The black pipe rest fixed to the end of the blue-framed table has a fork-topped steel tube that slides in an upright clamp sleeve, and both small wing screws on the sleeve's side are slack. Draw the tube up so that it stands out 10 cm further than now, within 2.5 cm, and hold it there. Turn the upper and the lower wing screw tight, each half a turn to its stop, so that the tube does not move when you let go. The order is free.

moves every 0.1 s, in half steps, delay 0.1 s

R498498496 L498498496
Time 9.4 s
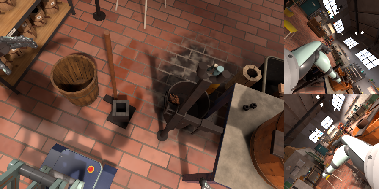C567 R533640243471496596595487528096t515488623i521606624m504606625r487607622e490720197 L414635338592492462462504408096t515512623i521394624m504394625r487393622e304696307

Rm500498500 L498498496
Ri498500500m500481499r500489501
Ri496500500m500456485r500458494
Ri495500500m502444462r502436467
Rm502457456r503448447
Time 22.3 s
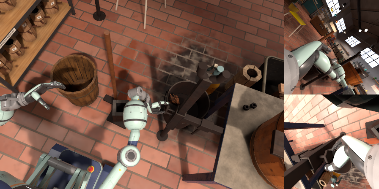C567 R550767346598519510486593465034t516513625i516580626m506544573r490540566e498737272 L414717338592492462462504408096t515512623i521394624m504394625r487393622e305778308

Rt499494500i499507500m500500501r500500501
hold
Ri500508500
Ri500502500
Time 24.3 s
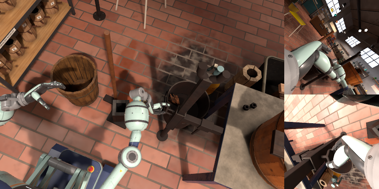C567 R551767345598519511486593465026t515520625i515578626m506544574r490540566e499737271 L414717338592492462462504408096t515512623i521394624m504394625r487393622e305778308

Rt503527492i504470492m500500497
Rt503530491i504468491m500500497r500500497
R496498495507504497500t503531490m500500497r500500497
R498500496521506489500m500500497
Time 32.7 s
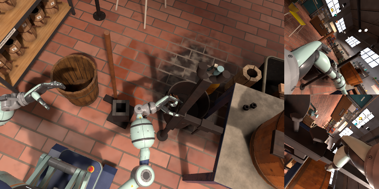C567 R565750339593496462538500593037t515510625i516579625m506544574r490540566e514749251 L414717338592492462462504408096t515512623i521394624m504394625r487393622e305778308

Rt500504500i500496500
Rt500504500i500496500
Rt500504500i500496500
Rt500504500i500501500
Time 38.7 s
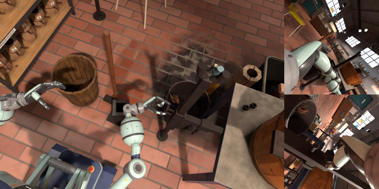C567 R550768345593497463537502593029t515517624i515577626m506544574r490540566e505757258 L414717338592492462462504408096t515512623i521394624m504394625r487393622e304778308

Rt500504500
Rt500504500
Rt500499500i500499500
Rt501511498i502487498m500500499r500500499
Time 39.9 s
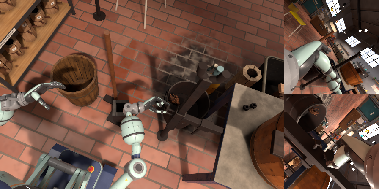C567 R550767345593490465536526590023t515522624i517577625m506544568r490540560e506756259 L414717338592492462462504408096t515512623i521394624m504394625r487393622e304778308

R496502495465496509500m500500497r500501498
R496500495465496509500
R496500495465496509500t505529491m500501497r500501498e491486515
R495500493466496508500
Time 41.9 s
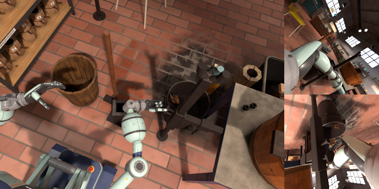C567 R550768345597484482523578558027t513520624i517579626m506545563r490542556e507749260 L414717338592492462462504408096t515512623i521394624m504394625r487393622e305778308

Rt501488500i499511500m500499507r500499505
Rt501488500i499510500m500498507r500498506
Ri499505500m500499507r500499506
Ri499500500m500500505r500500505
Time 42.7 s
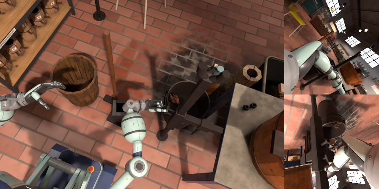C567 R549768345597484482523578559045t515506624i515588626m506543574r490540566e507749260 L414717338592492462462504408096t515512623i521394624m504394625r487393622e305778308

R492474501520504496500
R496462500528504495500
R496456500534504494500
R499452498536504493500
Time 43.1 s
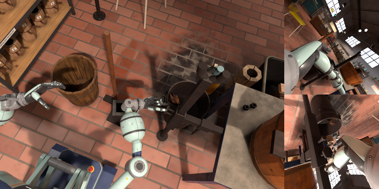C567 R548762346596485478526567569045t515506624i515589625m506544574r490540566e507749260 L414717338592492462462504408096t515512623i521394624m504394625r487393622e305778308

R503452497536504493500
R511456495535504491500
R520462491534504492500
R529470488534504494500
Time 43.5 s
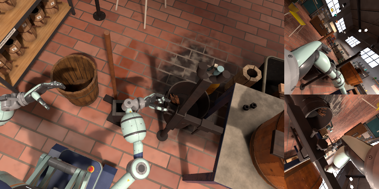C567 R549753345595487472531546583045t515506624i515587626m506544574r490540566e509748259 L414717338592492462462504408096t515512623i521394624m504394625r487393622e305778308

R536478483536504493500
R538486482536504493500e506502493
R540492481535504491500
R538494482532504493500
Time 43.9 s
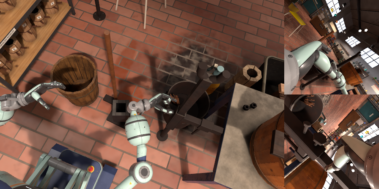C567 R557750342594492466535522591045t515506624i515587626m506544574r490540566e512748255 L414717338592492462462504408096t515512623i521394624m504394625r487393622e305778308

R534498483528504495500
R527498486524504494500
R519500488518502497500
R509498492510500498500
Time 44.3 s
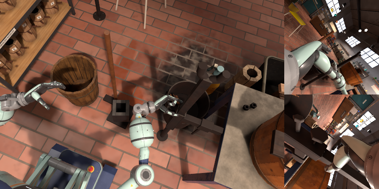C567 R563750339593496463537503593045t515506624i515587626m506544574r490540566e514749252 L414717338592492462462504408096t515512623i521394624m504394625r487393622e305778308

hold
hold
hold
Rt501502500i500499500
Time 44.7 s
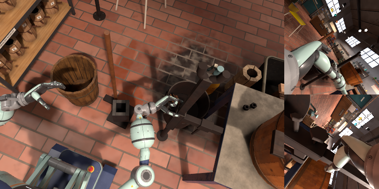C567 R564750339593496463537500593045t515506624i515587626m506544574r490540566e514749251 L414717338592492462462504408096t515512623i521394624m504394625r487393622e305778308

Rt501505500i500496500
R499498498t500505500
Rt500505500i500496500
Rt500504500i500496500
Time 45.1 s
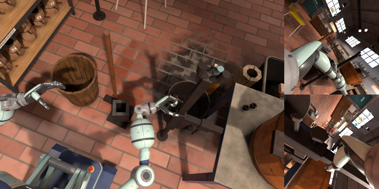C567 R564750339593496463537500593039t515510624i515584626m506544574r490540566e514749251 L414717338592492462462504408096t515512623i521394624m504394625r487393622e305778308

Rt500504500i500495500
Rt500503500i500495500
Rt500503500i500495500
Rt500503500i500495500
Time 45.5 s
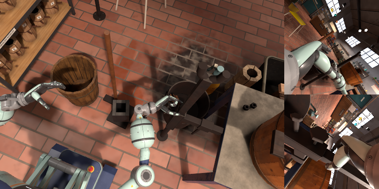C567 R564750339593496463537500593032t515514624i515578626m506544574r490540566e514749251 L414717338592492462462504408096t515512623i521394624m504394625r487393622e305778308

Rt500504500i500495500
Rt500504500i500494500
Rt500504500i500494500
Rt500504500i500499500
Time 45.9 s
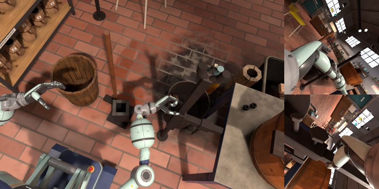C567 R564750339593496463537500593025t515518624i515574626m506544574r490540566e514749251 L414717338592492462462504408096t515512623i521394624m504394625r487393622e305778308

Rt500504500
Rt500504500
Rt500504500
Rt500504500
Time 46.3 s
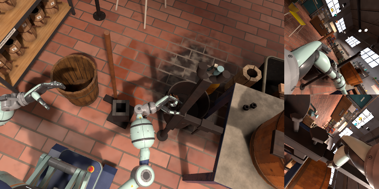C567 R564750339593496463537500593021t515523624i515574626m506544574r490540566e514749251 L414717338592492462462504408096t515512623i521394624m504394625r487393622e305778308

Rt499500500i500497499
Rt501513497i502483496m500500499r500500499
Rt502527491i503470490m500500497r500500497
Rt504537485i505462485
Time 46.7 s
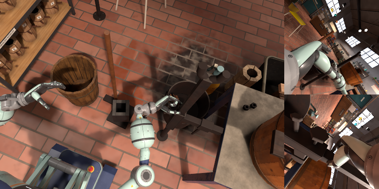C567 R565750339593496463537500593019t515524624i515573625m506544574r490540565e514749251 L414717338592492462462504408096t515512623i521394624m504394625r487393622e305778308

R498494496m500500497r500500497
R497488497m500500497r500500497
R498486496i504463485m500500497
R498484496m500500497r500500497
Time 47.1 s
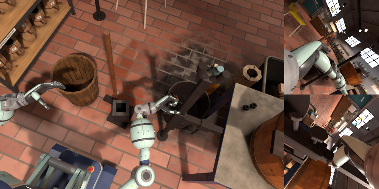C567 R565749339593496463537500593017t517526624i518572625m506544569r490540561e514749251 L414717338592492462462504408096t515512623i521394624m504394625r487393622e305778308

R498484496
Rm500500497r500501497
hold
hold
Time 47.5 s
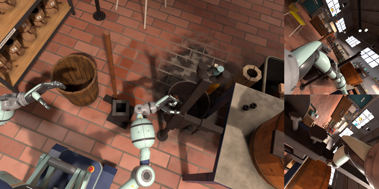C567 R565749339593497463537501593017t519526624i518572625m506544566r490541558e515749251 L414717338592492462462504408096t515512623i521394624m504394625r487393622e305778308

R498482496m500501497r500501498
R498478496
R498476496
R498476496r500501499
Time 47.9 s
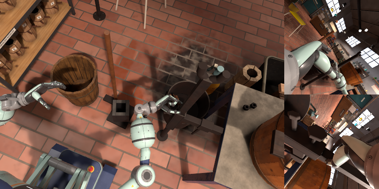C567 R565748339593497463537501593018t522525624i518571625m506545563r490542556e515748251 L414717338592493462462504408096t515512623i521394624m504394625r487393622e305778308

hold
hold
hold
R498496494t497519495i500480495
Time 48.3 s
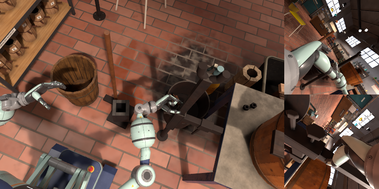C567 R565747339593497463537501593018t524525624i518571625m506545563r490543555e515748251 L414717338592493462462504408096t515512623i521394624m504394625r487393622e305778308

R498506494t499500500i500500501
R498506494t500499500i500501500
R498506496
Rt500499500i500499499
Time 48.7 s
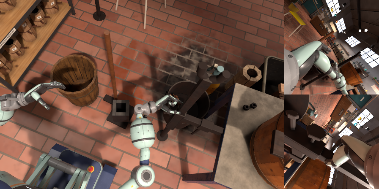C567 R564747339593496463537499593021t523524624i518574626m506545563r490543555e514749251 L414716338592492462462504408096t515512623i521394624m504394625r487393622e305778308

Ri501500500
Rt500495500i501504500m500500501r500500501
R495500498t496490500i499509500m500499505r500498505
R484500503t494487500i497513500m500500506r500497506
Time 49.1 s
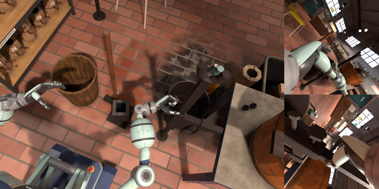C567 R565748339593496463537500593025t523521624i519576626m506545563r490543556e514749251 L414717338592492462462504408096t515512623i521394624m504394625r487393622e305778308

R470500511503500501500t494487500i497512500m500500506r500498507
R455502517504500500500t495492500m500500506r500499506
R448506520506500499500i499502500m500499505r500500504
R445516519506500498500i499499500m500499504
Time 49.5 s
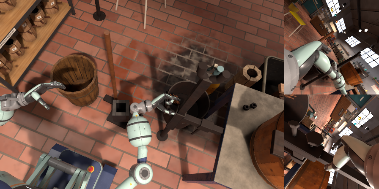C567 R558749342593497463537498593045t516507625i515589626m506544571r490540564e512750254 L414717338592492462462504408096t515512623i521394624m504394625r487393622e305778308

R449526517506502498500i500498500
R460540513506502498500r500500501e464518533
R472550510506500499500
R486552502506500499500
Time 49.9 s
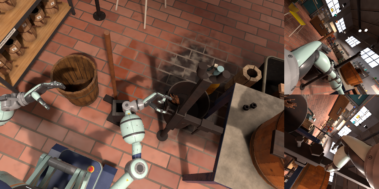C567 R548755346593498462538494592044t515506624i515588626m506543574r490540566e507753258 L414717338592492462462504408096t515512623i521394624m504394625r487393622e305778308

R495550498506500499500
R502544495
R506534493504500498500
R509520492
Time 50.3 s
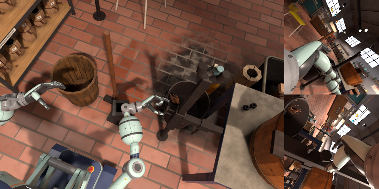C567 R548766346593499462538490592044t515506624i515588626m506543574r490540566e504757259 L414717338592492462462504408096t515512623i521394624m504394625r487393622e304778308

R512506493
hold
R502496495
hold
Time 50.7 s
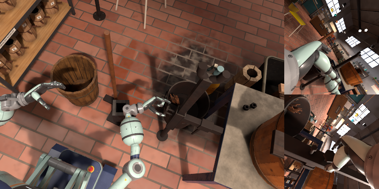C567 R550768345593499462538489592044t515506624i515588626m506543574r490540566e505759258 L414717338592492462462504408096t515512623i521394624m504394625r487393622e304778308

hold
Rt500501500
Rt500504500i500497500
hold
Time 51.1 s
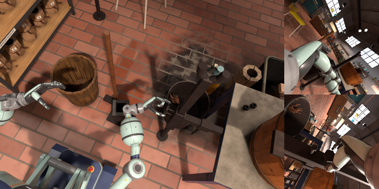C567 R550768345593499462538489592044t515507624i515588626m506543574r490540566e505759258 L414717338592492462462504408096t515512623i521394624m504394625r487393622e304778308

Rt500504500i500497500
Rt500504500i500496500
Ri500496500
Rt500503500i500496500
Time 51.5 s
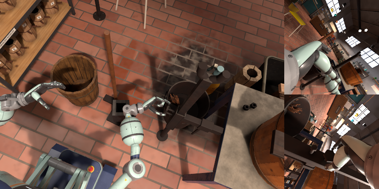C567 R550767345593499462538489592036t515512625i515583626m506543574r490540566e505759258 L414717338592492462462504408096t515512623i521394624m504394625r487393622e304778308

Rt500503500i500496500
Rt500503500i500495500
Rt500503500i500495500
Rt500504500i500495500
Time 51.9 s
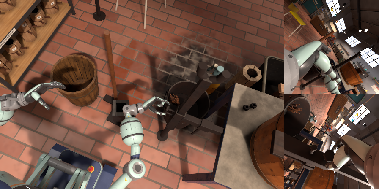C567 R550767345593499462538489592031t515515624i515578626m506543574r490540566e505759258 L414717338592492462462504408096t515512623i521394624m504394625r487393622e304778308

Rt500504500i500499500
Rt500504500
Rt500504500
Rt500504500
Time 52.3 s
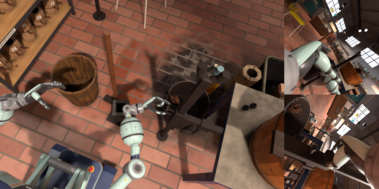C567 R550767345593499462538489592027t515519625i515578626m506543574r490540566e505759258 L414717338592492462462504408096t515512623i521394624m504394625r487393622e304778308

Rt500506499i500492499
Rt501517496i502480496m500500497r500500497
Rt502528491i503469491
R498498496498500501500t502530490i504468490m500500497r500500497
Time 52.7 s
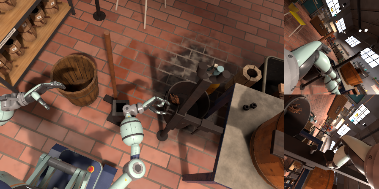C567 R550767345593499462538489592024t515521624i515576625m506543573r490540565e505759258 L414717338592492462462504408096t515512623i521394624m504394625r487393622e304778308

R498498496484500503500t502531490i504467490m500500497r500500497
R499498498470500506500m500500497
R499500498464498507500i506467490m500500497r500500497
R498500496462498507500m500500497r500501497
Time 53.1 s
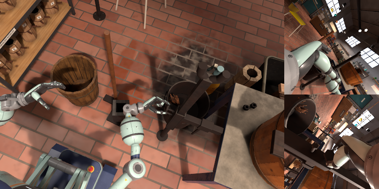C567 R550768345593496462538503593023t516522624i514576625m506543569r490540561e505758258 L414717338592492462462504408096t515512623i521394624m504394625r487393622e304778308

R498500496462498507500
R498502496462498507500m500500497r500501497
R498502494462496507500
R498502494462496507500e494486516
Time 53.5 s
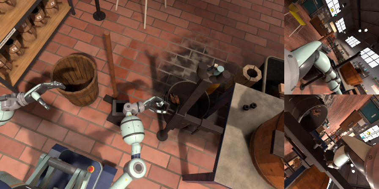C567 R550767345593489466536530589023t514522624i517576626m506543566r490541558e506756259 L414717338592492462462504408096t515512623i521394624m504394625r487393622e304778308

R498502494460496508500m500501498r500501499
R497500493460496508500
R497500493463496509500
R495500493465496509500
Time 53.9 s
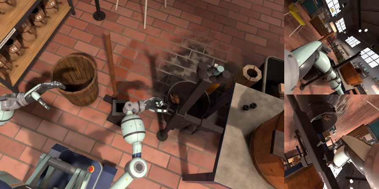C567 R550768345595485473531555578023t514522624i517576626m506544563r490542556e507753259 L414717338592492462462504408096t515512623i521394624m504394625r487393622e305778308

R495500493476498506500t505529491m500501499r500501499
hold
hold
R495500493500500500500t504523494i501475494
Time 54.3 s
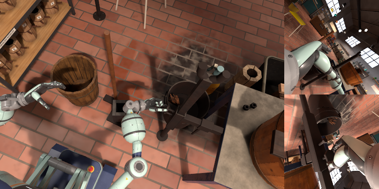C567 R550768345596484476528565570023t513522624i517576626m506545562r490543556e507751260 L414717338592492462462504408096t515512623i521394624m504394625r487393622e305778308

Rt501508499i500491499
Rt500499500i501500500
Ri501500500
Rt500499500i501500500
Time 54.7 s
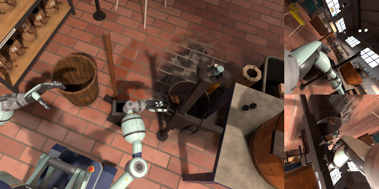C567 R550768345596484477528566570026t513521624i516578626m506545562r490543555e507751259 L414717338592492462462504408096t515512623i521394624m504394625r487393622e305778308

Rt500499500i501500500
Rt501497500i501502500
Rt501492500i500506500m500499504r500499503
Rt501488500i499510499m500499506r500497506
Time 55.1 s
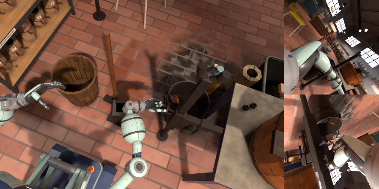C567 R550768345596484476528566570029t513519624i517580626m506545562r490543555e507752259 L414717338592492462462504408096t515512623i521394624m504394625r487393622e305778308

Rt501488500i498509499r500498508
Ri499505500m500500506r500498506
Ri499500500m500500505r500500504
Ri500498500m500499505r500500503
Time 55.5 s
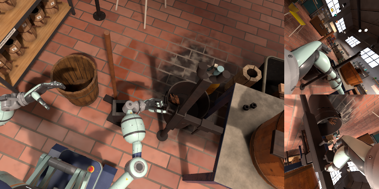C567 R550768345596484476528566570045t514507624i515590625m506544570r490540564e507752259 L414717338592492462462504408096t515512623i521394624m504394625r487393622e305778308

R496498500
R492494501502500499500i500499500
R490482502510502498500m500500501
R492468501518502497500t500501500
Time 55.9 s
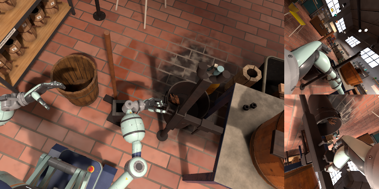C567 R549767345596484476528565571045t515506624i515588625m506543574r490540566e506752260 L414717338592492462462504408096t515512623i521394624m504394625r487393622e305778308

R494456501526502495500
R497448499532502493500
R503446497534504494500
R511448495534504494500
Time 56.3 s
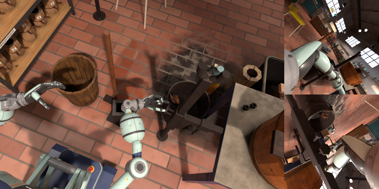C567 R548758346595486472531549582044t515506624i515588625m506543574r490540566e507750259 L414717338592492462462504408096t515512623i521394624m504394625r487393622e305778308

R522454491534504494500
R532464484534504492500
R542476480532504493500
R545486479532502493500
